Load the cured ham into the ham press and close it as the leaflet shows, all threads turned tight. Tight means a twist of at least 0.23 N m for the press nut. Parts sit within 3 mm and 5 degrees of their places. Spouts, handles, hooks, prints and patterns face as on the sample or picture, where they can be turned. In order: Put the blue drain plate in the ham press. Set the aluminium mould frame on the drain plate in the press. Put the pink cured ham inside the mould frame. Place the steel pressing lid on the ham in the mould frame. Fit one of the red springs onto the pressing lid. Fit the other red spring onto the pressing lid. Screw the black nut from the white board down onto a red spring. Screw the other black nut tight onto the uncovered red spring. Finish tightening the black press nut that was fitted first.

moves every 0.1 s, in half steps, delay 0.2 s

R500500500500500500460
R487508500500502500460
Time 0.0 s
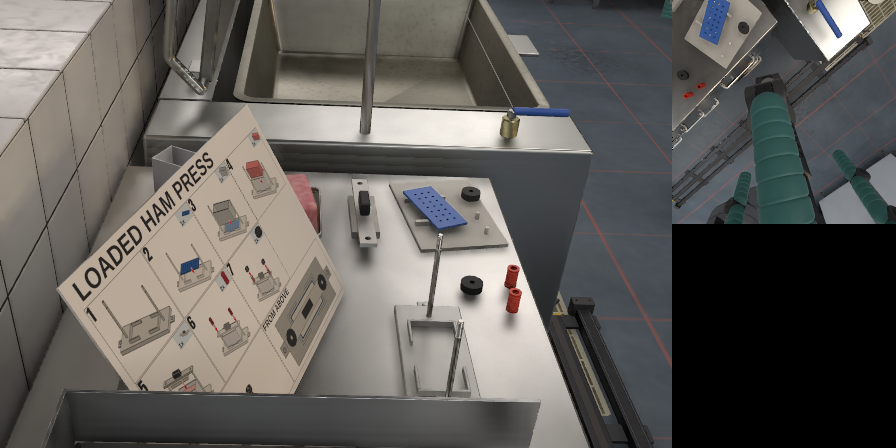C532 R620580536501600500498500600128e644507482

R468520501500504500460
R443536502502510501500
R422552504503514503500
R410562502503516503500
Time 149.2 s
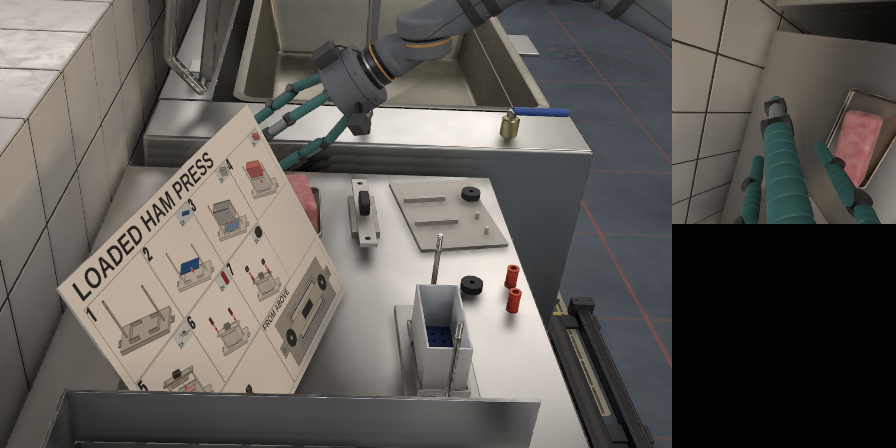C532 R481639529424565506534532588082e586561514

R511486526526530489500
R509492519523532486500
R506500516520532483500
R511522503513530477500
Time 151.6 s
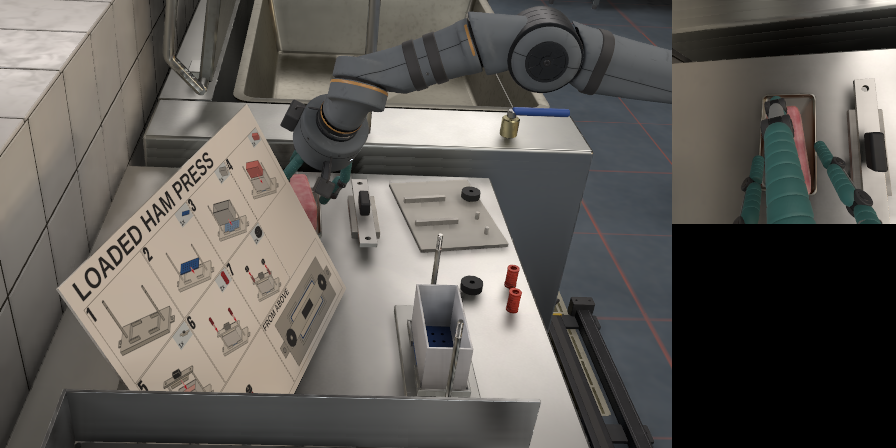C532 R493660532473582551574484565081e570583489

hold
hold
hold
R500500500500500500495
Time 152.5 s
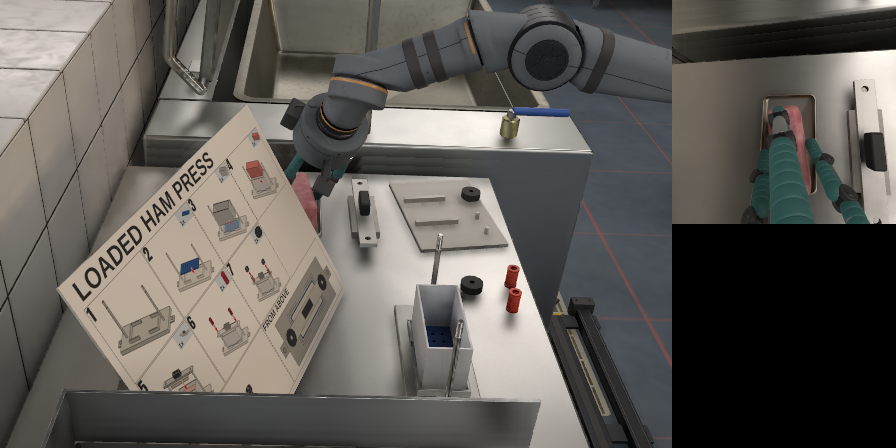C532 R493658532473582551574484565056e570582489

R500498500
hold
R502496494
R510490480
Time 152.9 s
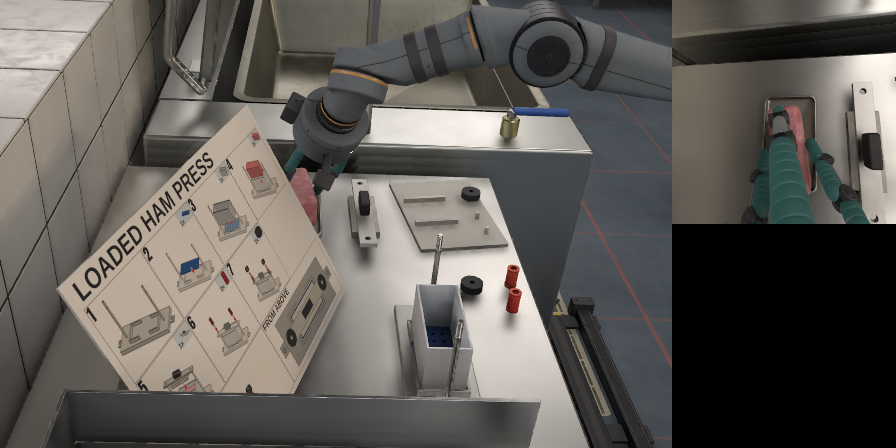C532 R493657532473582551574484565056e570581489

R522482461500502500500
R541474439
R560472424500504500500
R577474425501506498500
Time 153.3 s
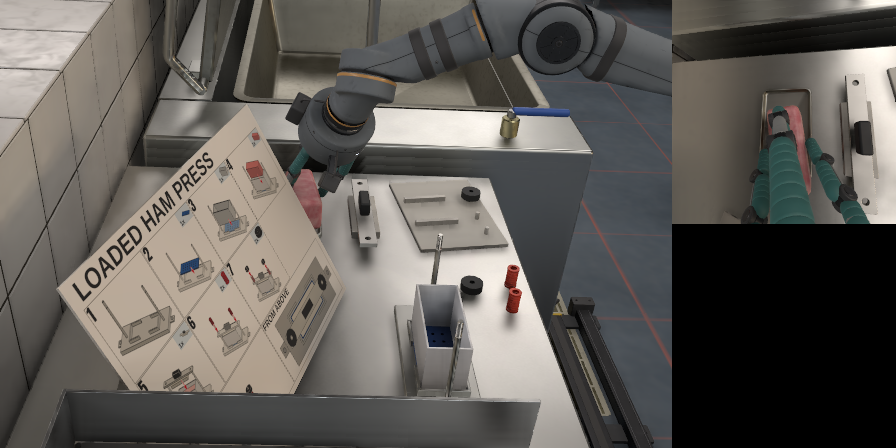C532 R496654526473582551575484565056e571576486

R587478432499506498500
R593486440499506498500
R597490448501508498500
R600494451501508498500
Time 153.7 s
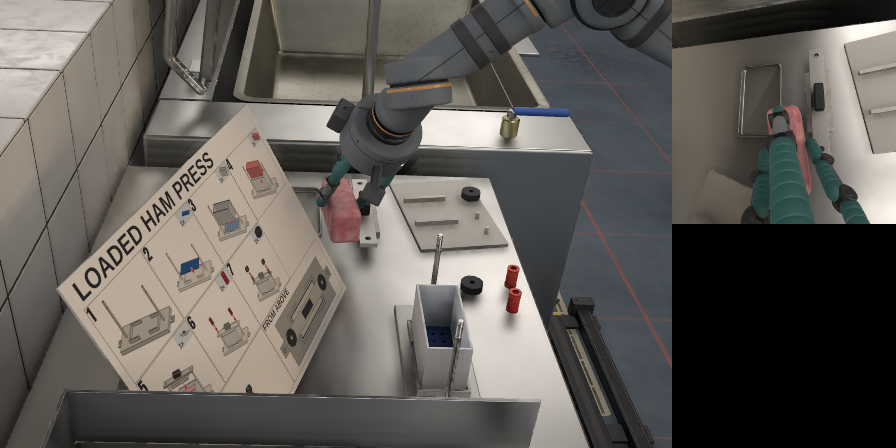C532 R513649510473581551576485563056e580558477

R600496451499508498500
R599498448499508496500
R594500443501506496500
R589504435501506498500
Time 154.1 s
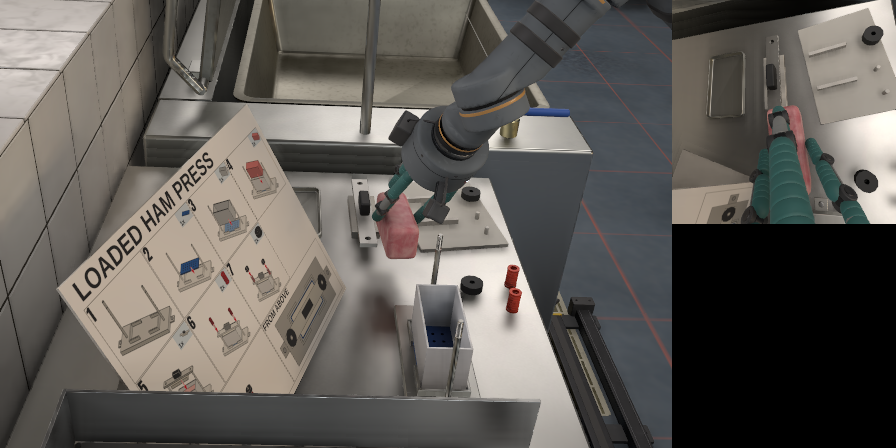C532 R534648499476582552579486559056e590546469

R583506427501506498500
R573508417
R563510408501504498500
R551514400
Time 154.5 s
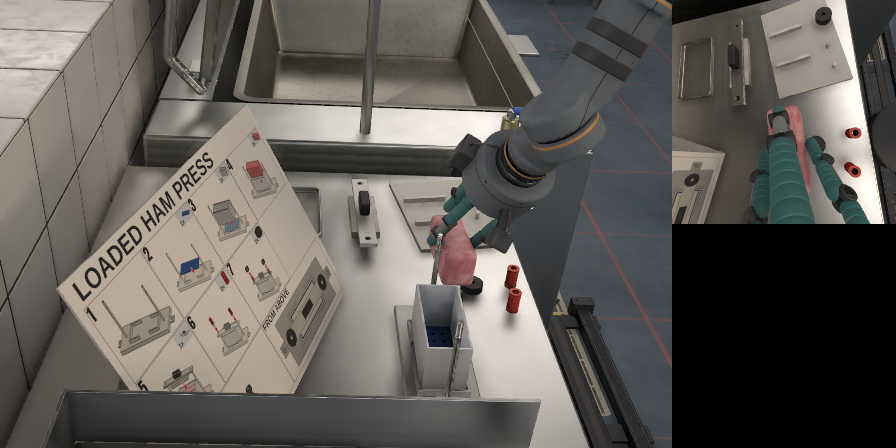C532 R552649484478582553581485557056e598540459

R541516398
R537520396498504499500
R535524404
R530526428500506500500
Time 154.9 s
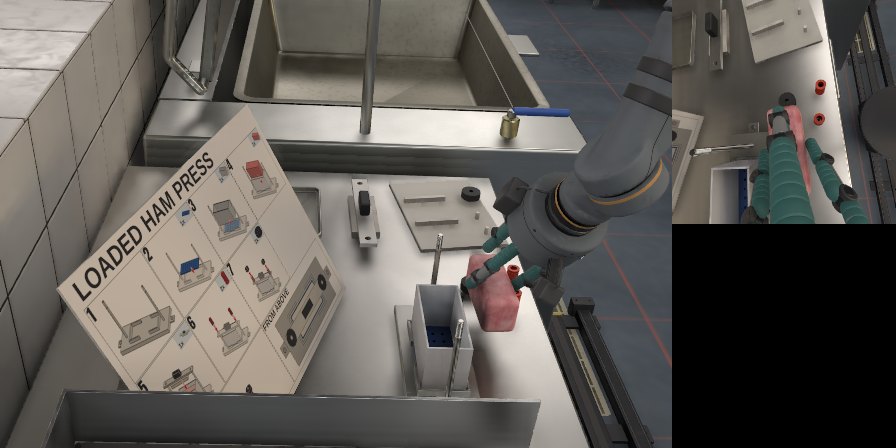C532 R563652462479582554582484555056e603542443

R522524454500506500500
R510516480498504499500
R502504494
hold
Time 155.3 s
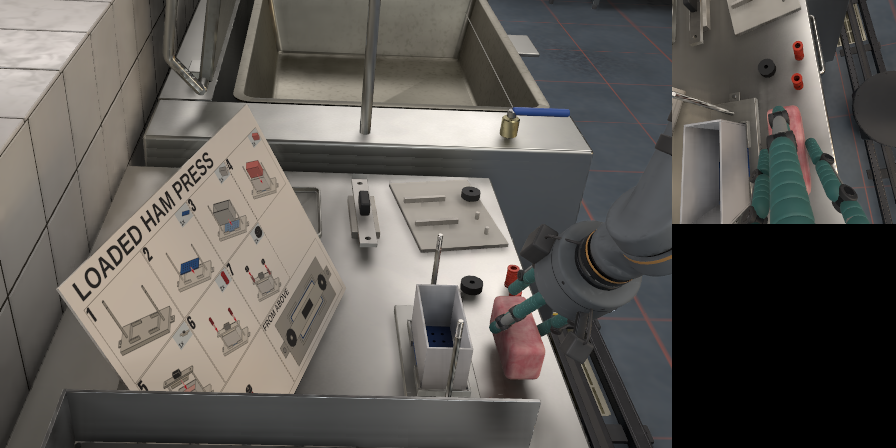C532 R568657448481581555584484552056e605547430

hold
R502506501
R502514501502502499500
R502514501
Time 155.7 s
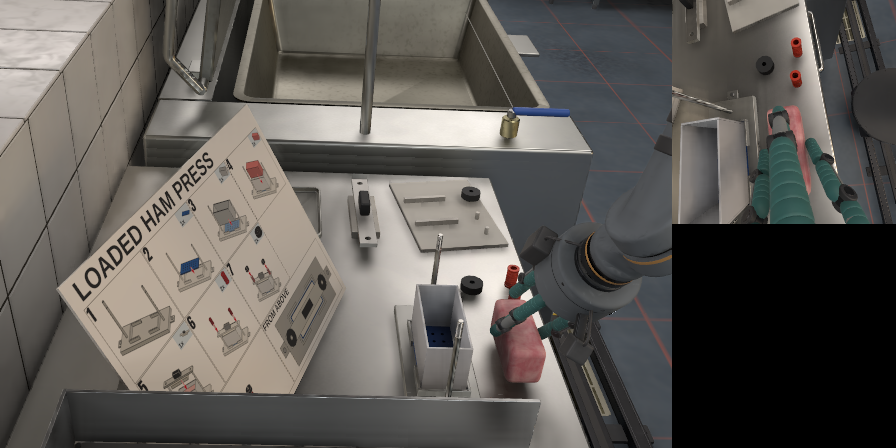C532 R568658448481582554584485552056e604547429

R500510500500500500511
R500506500
R500502500
hold
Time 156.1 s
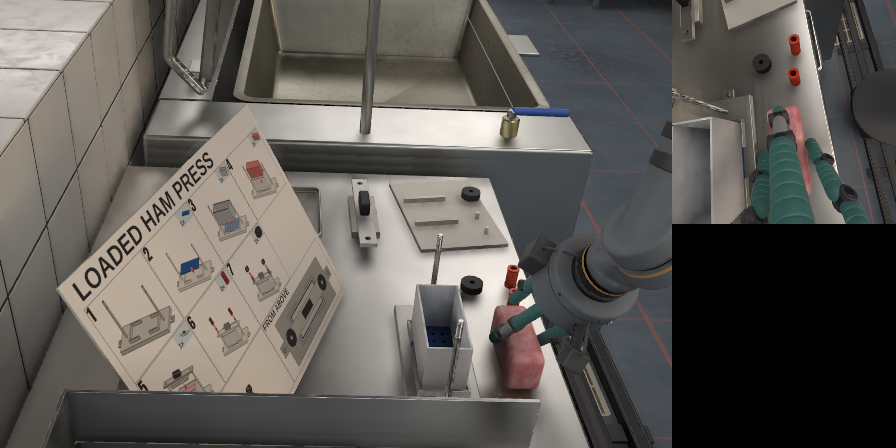C532 R568661448482582555585484551059e603550428

hold
R500498500495502496500
R499498502491504495500
R499498504486506492500
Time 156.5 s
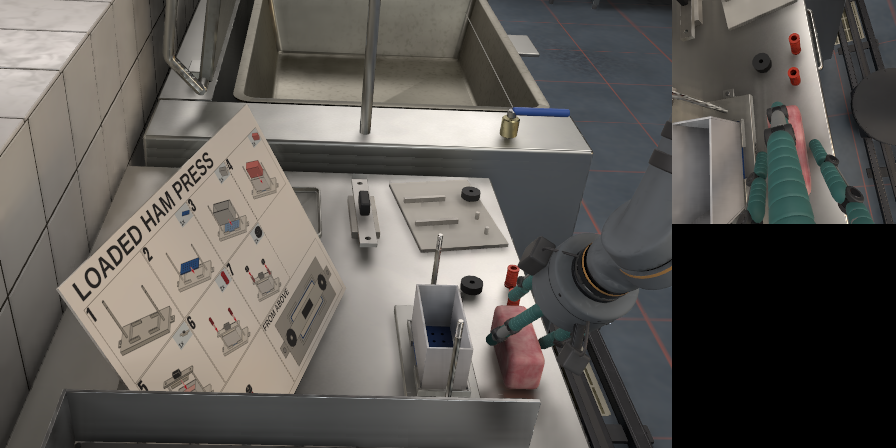C532 R568661448483582555584484551067e603550428

R499498504481506486500
R498496501477506485500
R498496501479508485500
R499496502483506488500
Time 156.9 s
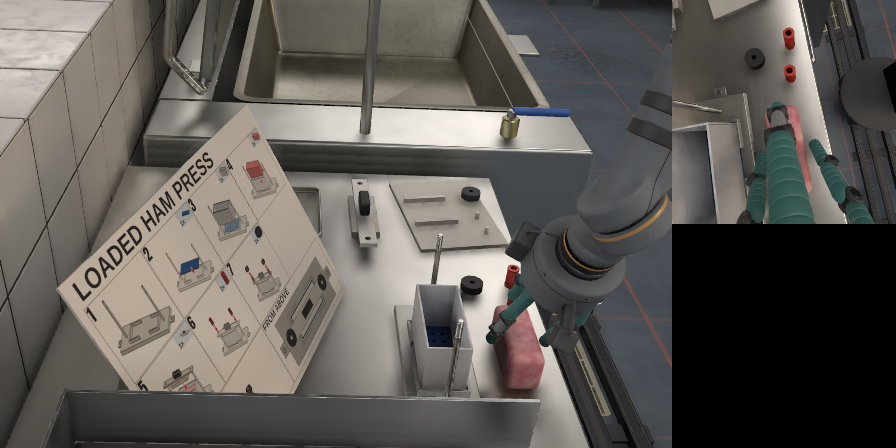C532 R568660449491589545585483549067e602547434

R499498502488504492500
hold
hold
hold
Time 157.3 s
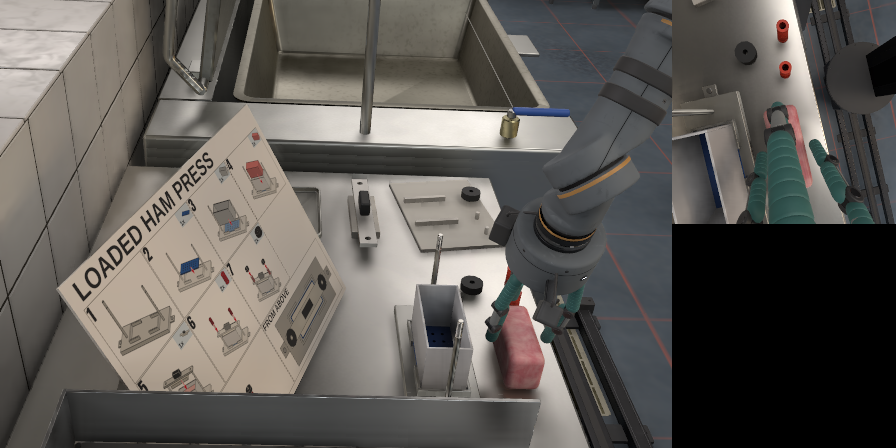C532 R568660449499594535586483548067e600544442

R501500498500500500483
R500500500
hold
hold
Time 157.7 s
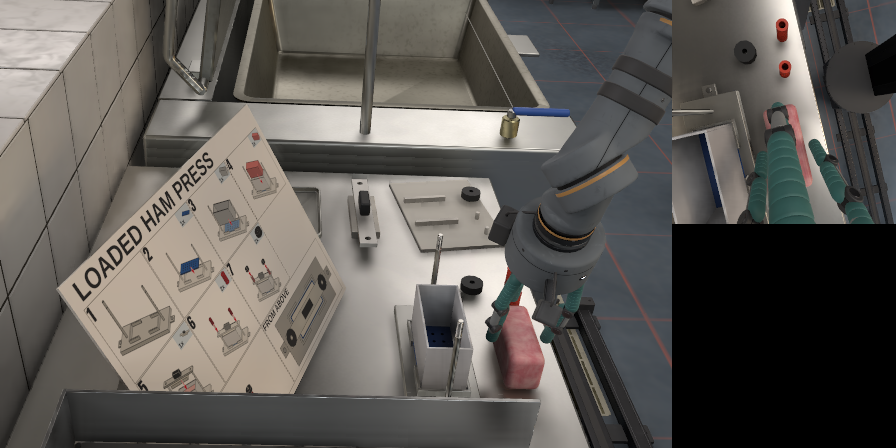C532 R568660449500594535586483548063e599544443

hold
hold
R500496500
R500488500
R500486500
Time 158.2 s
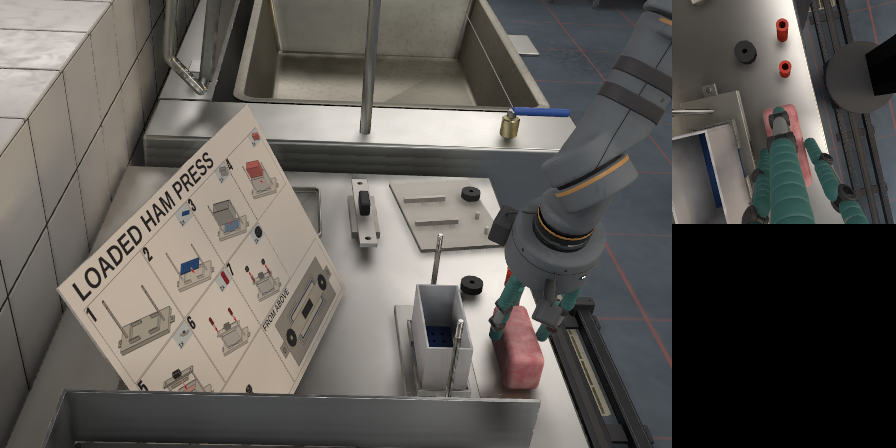C532 R568660449500594535586483548054e599544443

hold
R501496498
hold
hold
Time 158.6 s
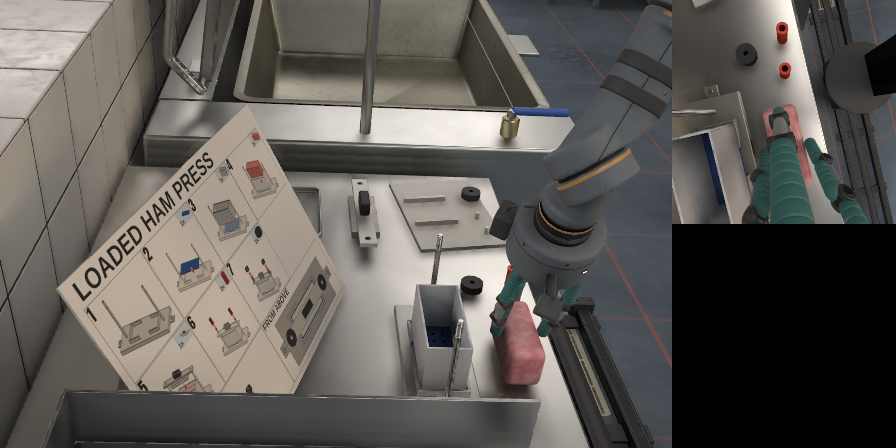C532 R568658449500594535586483548054e600543443

R494480500
R485458502
R477434501
R469418499
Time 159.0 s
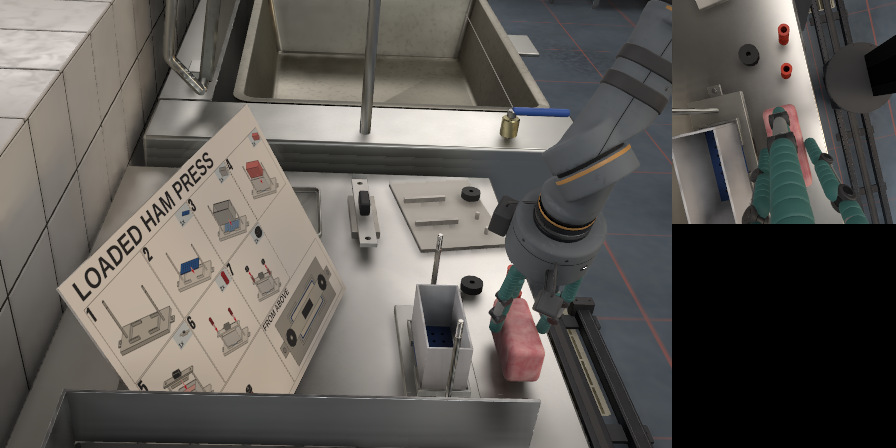C532 R567655449499594535586483548054e601543443

R457414491
R444424485
R429454485
R419484486
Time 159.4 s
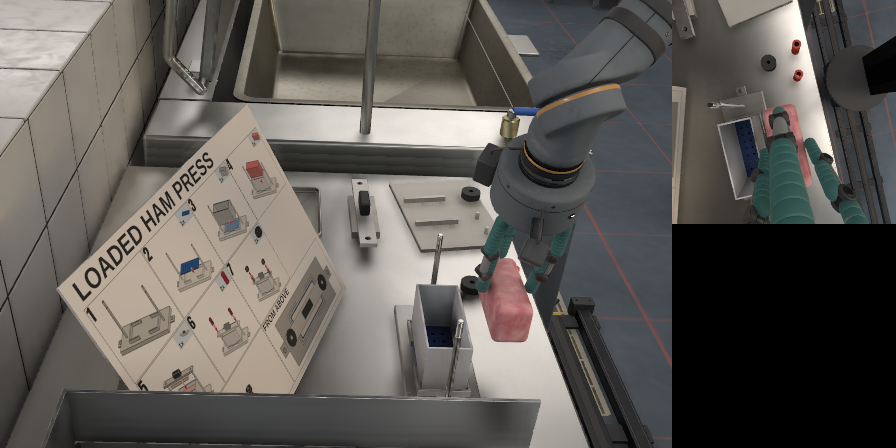C532 R559638448500594535586483548054e604539447

R428506491
R450514493499500502500
R475510499
hold
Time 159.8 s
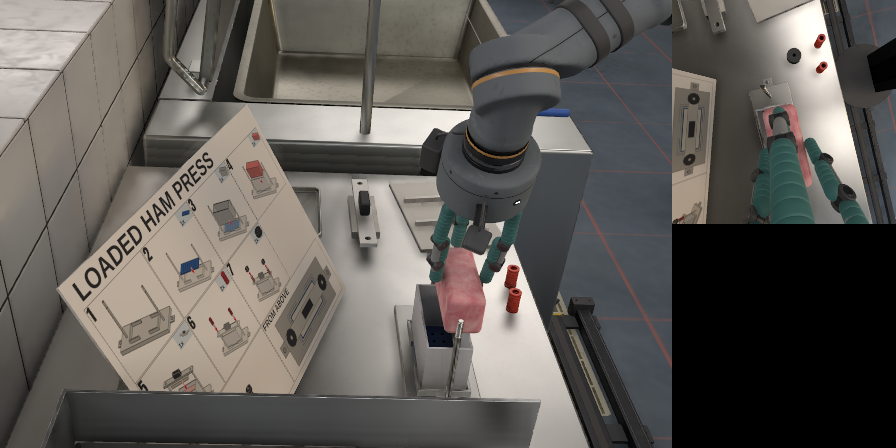C532 R544635446501594535586481547054e595547444

R500498500
hold
R501500498
R501510498
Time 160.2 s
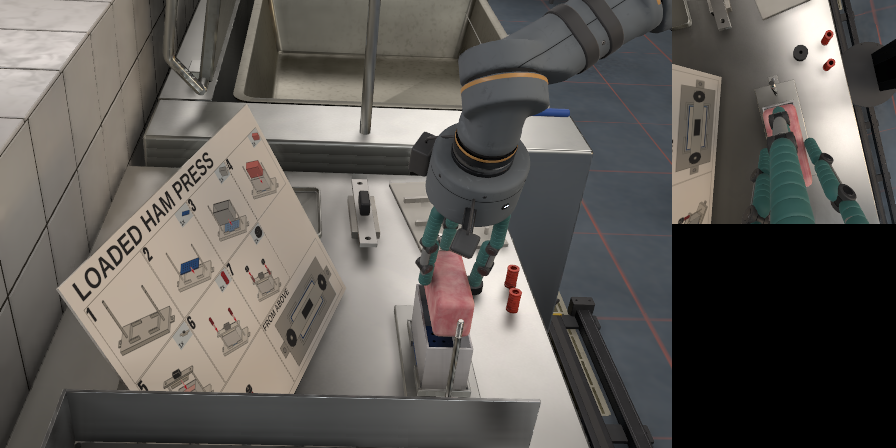C532 R542636445500594535586483547054e593549444

R501520498499500502500
R499530498
R498536499
R500536500
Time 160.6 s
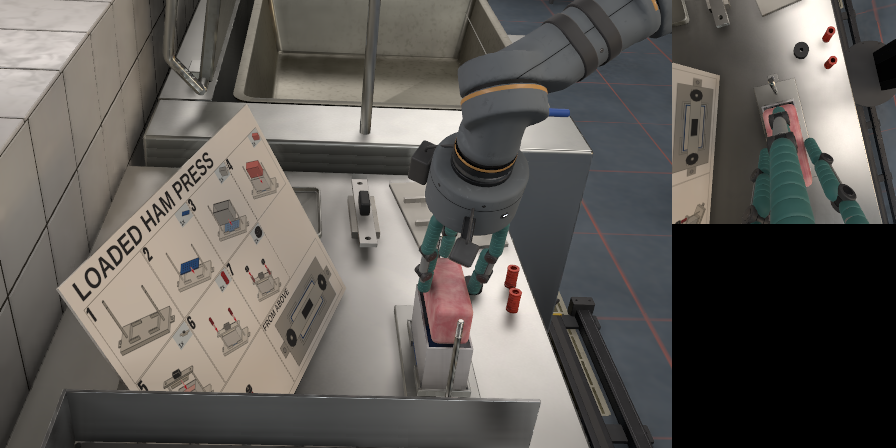C532 R542639445499594535586483547054e592550444

R500530500
R502518501
R502508501500500500511
hold
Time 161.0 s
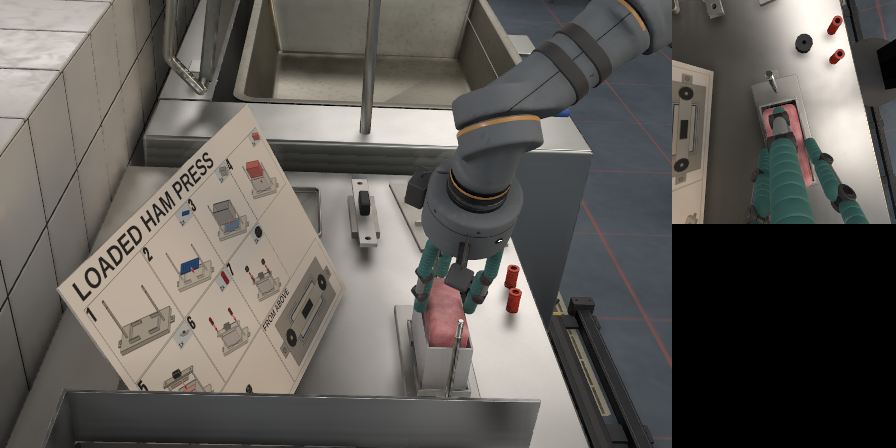C532 R542647445499594535586483547054e590553443

hold
hold
hold
hold
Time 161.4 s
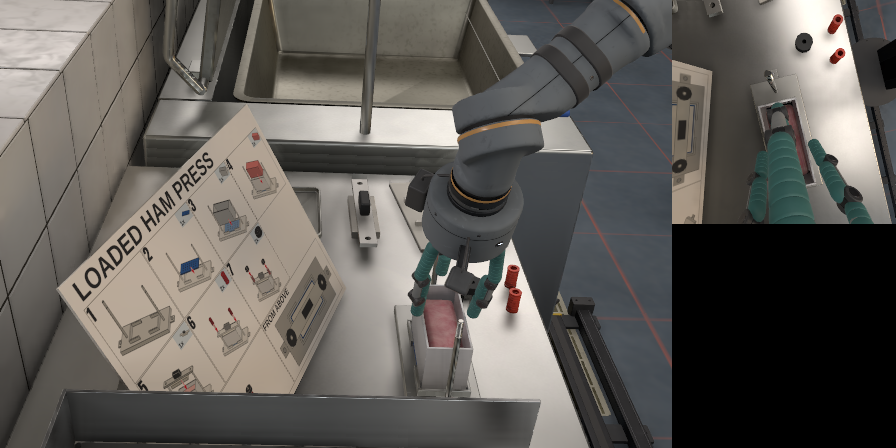C532 R542647445499594535586483547065e590553443

R499486504499492498500
R495468509499484498500
R493452517497476497500
R491444524495470494500
R491446531494466492500
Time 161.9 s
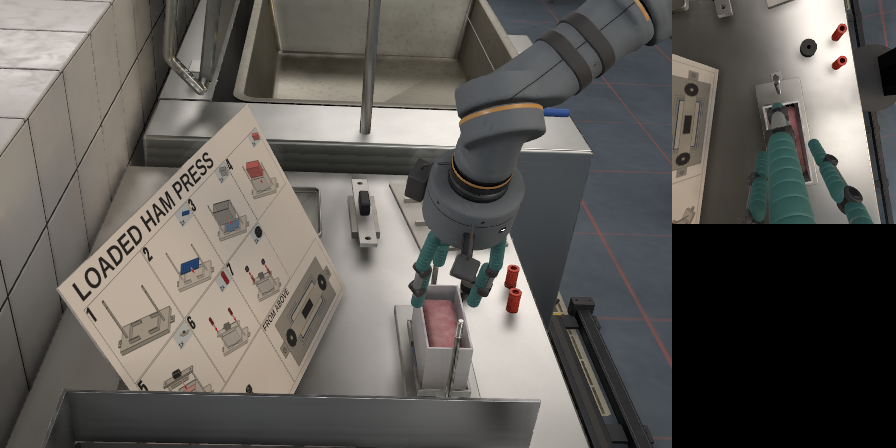C532 R541642446497594534582483555065e591551444

R489454536494466492484
R487468542493466494500
R488478547493466494500
R488492553496464493500
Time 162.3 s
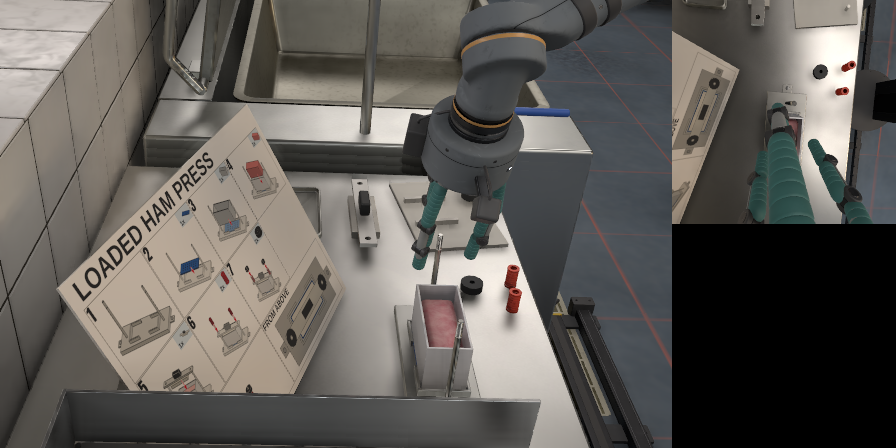C532 R539631453494596528565482574062e595544452

R487504559495464494500
R487518565493466494500
R486530573493466494500
R487540579493466494500
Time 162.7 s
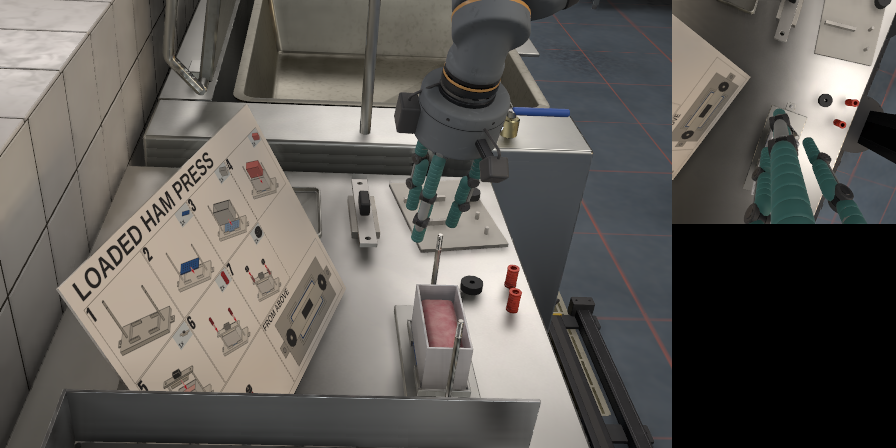C532 R536631465492597522542483589049e596541462

R486546581494466492500
R485546583496464493500
R483544585495464494500
R482540587493466496500
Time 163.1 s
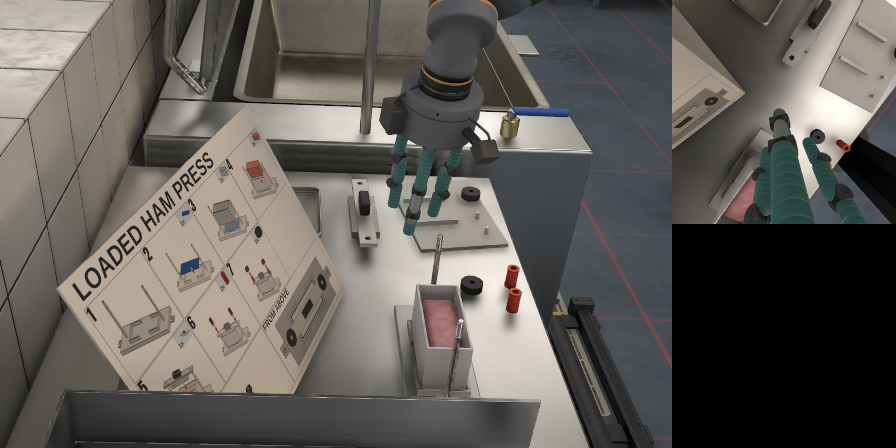C532 R534640482493598516516485598049e593542475

R478536587493466496500
R475532589493464494500
R474528588495464494500
R474524586495464494500
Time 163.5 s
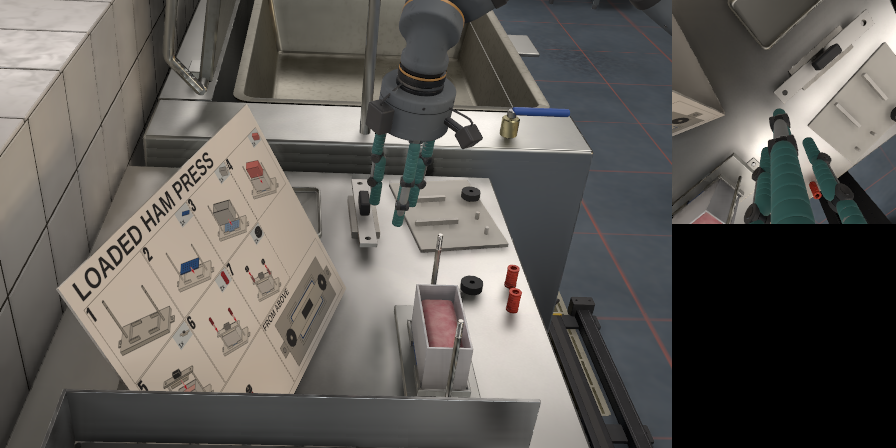C532 R530648501494599509489490599049e588548489

R477524583493464494500
R481524578493466496500
R483524570495468496500
R488520553497472497500
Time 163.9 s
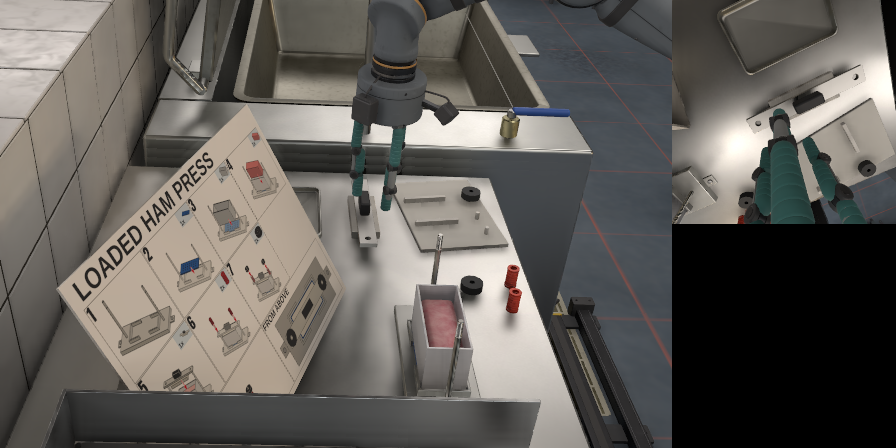C532 R525654520498600503463496593049e581560504

R494516534499480498500
R497508518500490500500
hold
hold
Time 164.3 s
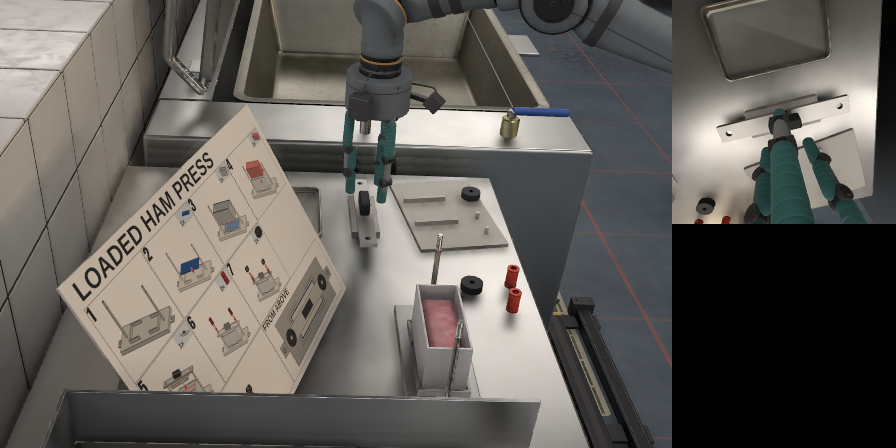C532 R523658530500600500447500585049e578572513

hold
hold
hold
R498514499
R498528501
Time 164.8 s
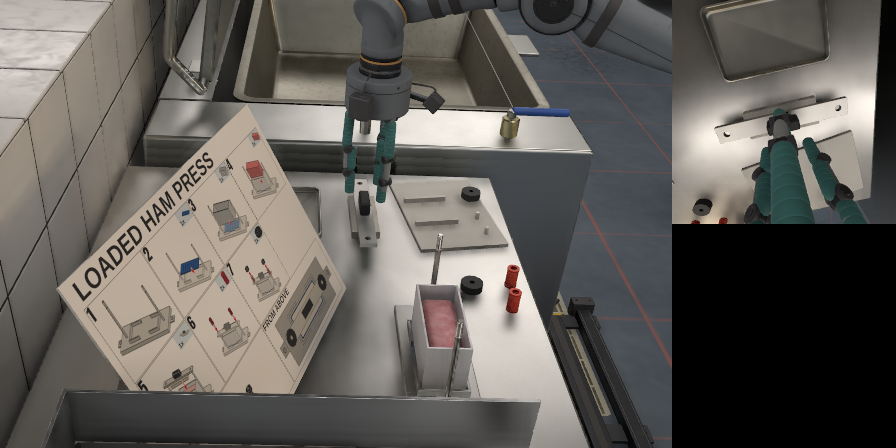C532 R523658531500600500447500585049e578572513

R498536501
R498530501500500500500
R500518500
hold
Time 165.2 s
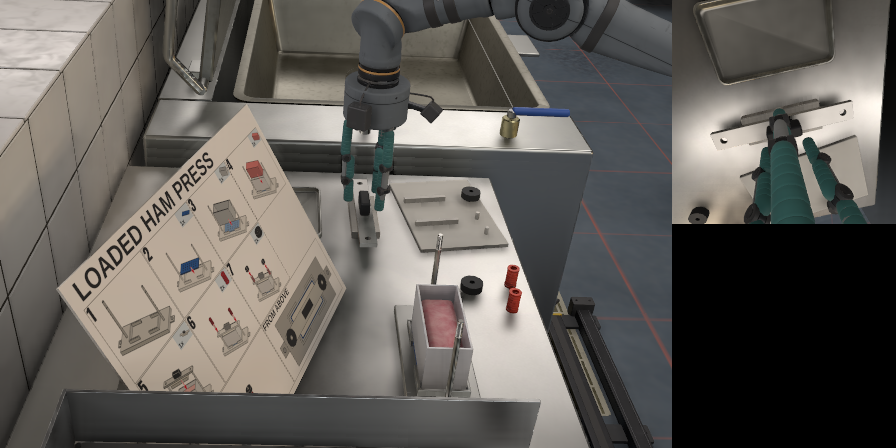C532 R522663531500600500447500585049e577575513

R500500500
R500500500500500500470
hold
hold
